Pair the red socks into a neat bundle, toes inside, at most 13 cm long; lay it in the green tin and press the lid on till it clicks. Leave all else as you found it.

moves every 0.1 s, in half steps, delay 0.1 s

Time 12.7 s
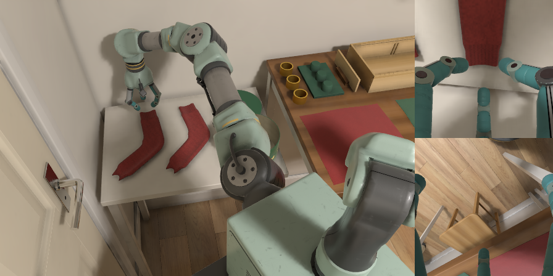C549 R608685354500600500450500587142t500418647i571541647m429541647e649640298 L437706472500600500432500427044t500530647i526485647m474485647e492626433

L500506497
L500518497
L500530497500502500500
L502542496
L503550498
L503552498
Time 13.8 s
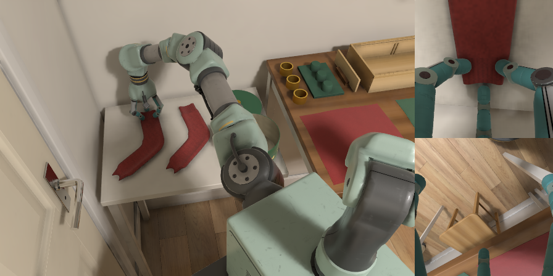C549 R608685354500600500450500587142t500418647i571541647m429541647e649640298 L437719472500600500431500428034t500524647i522487647m478487647e488632433

Lt500495500i496502500m505502500
Lt500495500i496502500m505502500
Lt500495500i496502500m504503500
Lt500495500i496502500m504503500
Lt500495500i496502500m505503500
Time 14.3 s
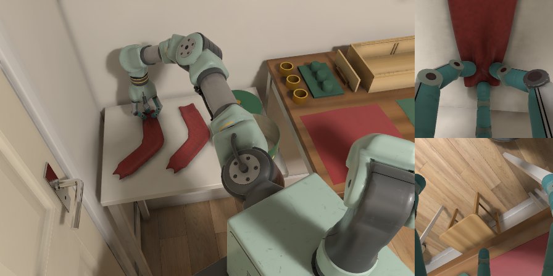C549 R608685354500600500450500587142t500418647i571541647m429541647e649640298 L437719472500600500431499428018t500515646i516491646m484491647e488632433

Lt500496500i497502500
Lt500496500i497502500m505503499
Lt500496501i497502501m505503500
Lt500496501i497502501m505503500
Lt500496501i497502501m505503500
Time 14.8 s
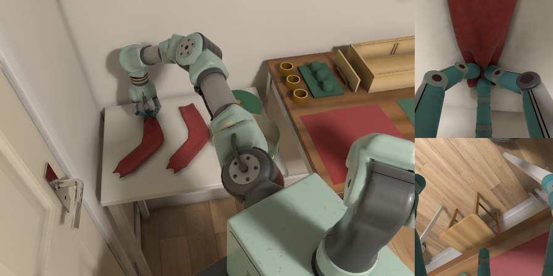C549 R608685354500600500450500587142t500418647i571541647m429541647e649640298 L437719472500600500431499428006t500508647i511493646m490494647e488632433

Lt500499500i496503500m506504499
Li495503499m507504498
Li494504499m508505498
Lt500495497i495503497m507504496
L499502496t500489494i488506492m514508491
L499496493t500483491i481510487m520511485
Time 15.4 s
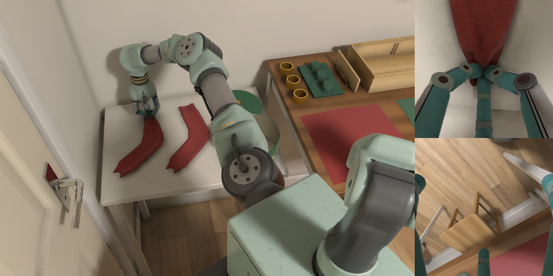C549 R608685354500600500450500587142t500418647i571541647m429541647e649640298 L437719472500600500431500428003t500508647i510495647m492495648e488632433

L500482490t500481490i479512486m523513484
L501460482
L500436472e524454501
L501410456502504499500e533436499
L501394440502506499500
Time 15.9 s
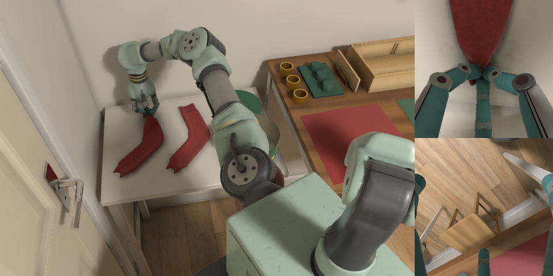C549 R608685354500600500450500587142t500418647i571541647m429541647e649640298 L437712469500600500431500428002t500507647i509494647m493495648e492626433

L498382427500510500500
L499376419500510500500
L501372415500512500500
L504372412500512500500
L509372411499512498500
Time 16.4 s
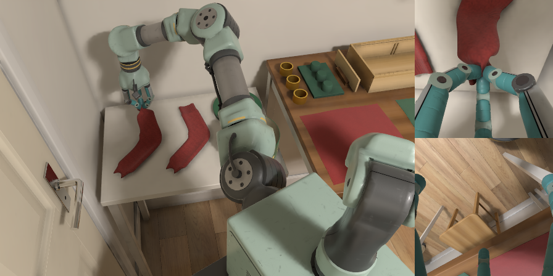C549 R608685354500600500450500587142t500418647i571541647m429541647e649640298 L438690455500600501426500433002t500507647i509494647m493495648e500610431

L514372412499510498500
L521372411499510498500e540406460
L527376412500510500500e543406455
L538386413500508500500e552410453
L552400415498508501500e562420453
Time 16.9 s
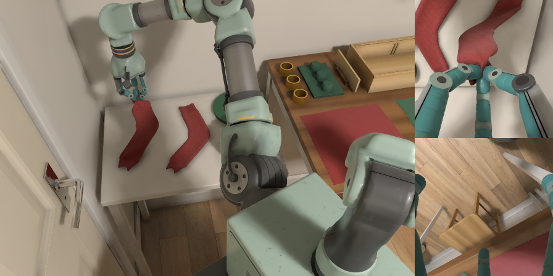C549 R608685354500600500450500587142t500418647i571541647m429541647e649640298 L442666439500600501421500438002t500507647i509494647m493495648e508592423

L573422419
L591442422
L611462427499502498500
L622476428
L624486434
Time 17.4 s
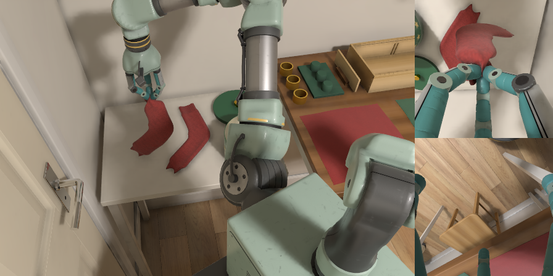C549 R608685354500600500450500587142t500418647i571541647m429541647e649640298 L459655424500600500420500440002t500506647i509494647m493495648e526581415

L615492439
L592494452
L567496465
L537496478
hold
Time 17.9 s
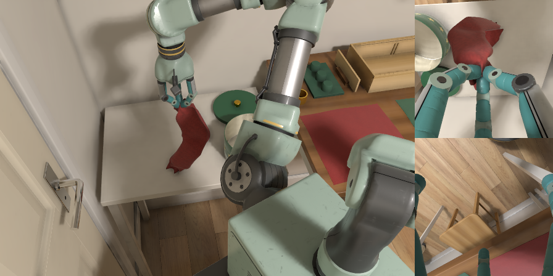C549 R608685354500600500450500587142t500418647i571541647m429541647e649640298 L476654416500600500420500440002t500506647i509494647m493495648e544579409

L505496493
hold
hold
hold
hold
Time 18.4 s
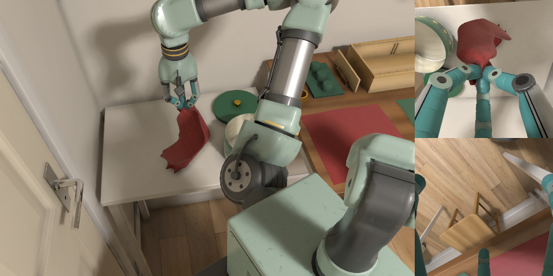C549 R608685354500600500450500587142t500418647i571541647m429541647e649640298 L477654415500600500420500440002t500506647i509494647m493495648e544579408

hold
hold
hold
hold
hold
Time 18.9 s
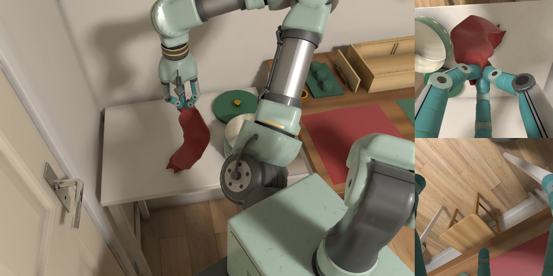C549 R608685354500600500450500587142t500418647i571541647m429541647e649640298 L477654415500600500420500440002t500506647i509494647m493495648e544579408

hold
hold
hold
hold
hold
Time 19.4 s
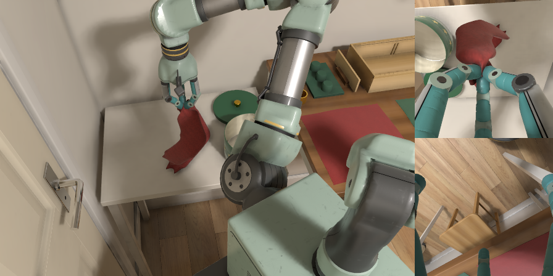C549 R608685354500600500450500587142t500418647i571541647m429541647e649640298 L477654415500600500420500440002t500506647i509494647m493495648e544579408

hold
hold
hold
hold
hold
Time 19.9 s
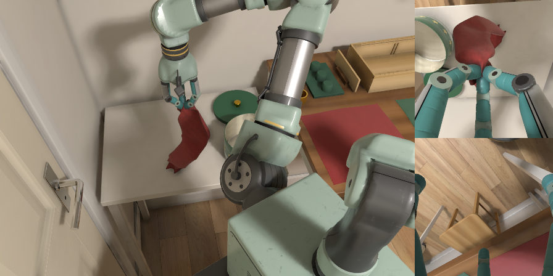C549 R608685354500600500450500587142t500418647i571541647m429541647e649640298 L477654415500600500420500440002t500506647i509494647m493495648e544579408

hold
hold
hold
hold
hold
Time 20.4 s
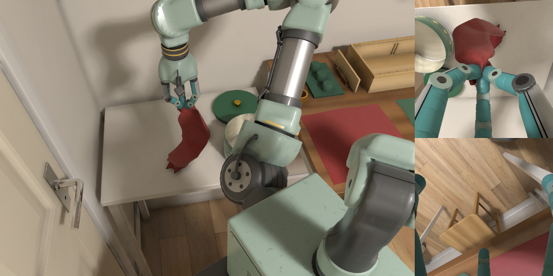C549 R608685354500600500450500587142t500418647i571541647m429541647e649640298 L477654415500600500420500440002t500506647i509494647m493495648e544579408

hold
hold
hold
hold
hold
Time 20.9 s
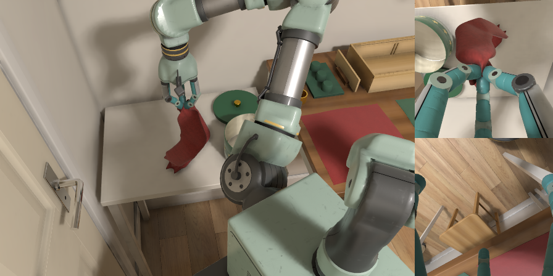C549 R608685354500600500450500587142t500418647i571541647m429541647e649640298 L477654415500600500420500440002t500506647i509494647m493494648e544579408

hold
hold
hold
hold
hold
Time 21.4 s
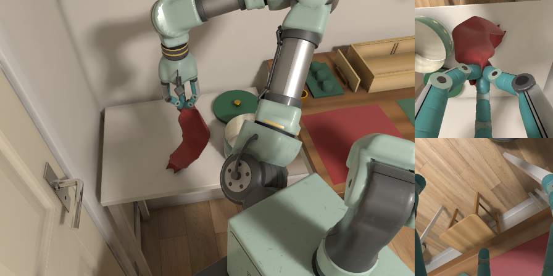C549 R608685354500600500450500587142t500418647i571541647m429541647e649640298 L477654415500600500420500440002t500506647i509494647m493494648e544579408

hold
hold
hold
hold
hold
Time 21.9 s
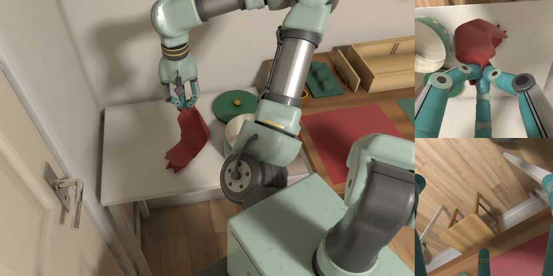C549 R608685354500600500450500587142t500418647i571541647m429541647e649640298 L477654415500600500420500440002t500506647i509494647m493494648e544579408

hold
hold
hold
hold
hold
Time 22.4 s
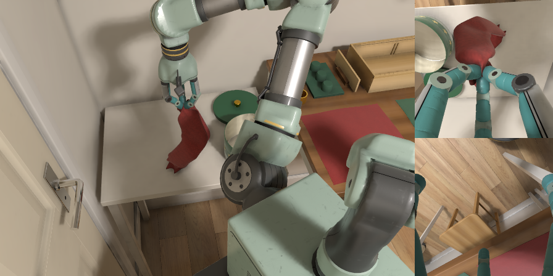C549 R608685354500600500450500587142t500418647i571541647m429541647e649640298 L477654415500600500420500440002t500506647i509494647m493494648e544579408

hold
hold
hold
hold
hold
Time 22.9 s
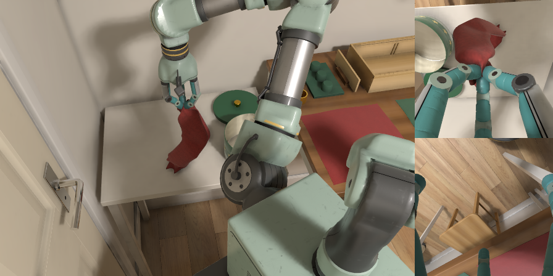C549 R608685354500600500450500587142t500418647i571541647m429541647e649640298 L477654415500600500420500440002t500506647i509494647m493494648e544579408

hold
hold
hold
hold
hold
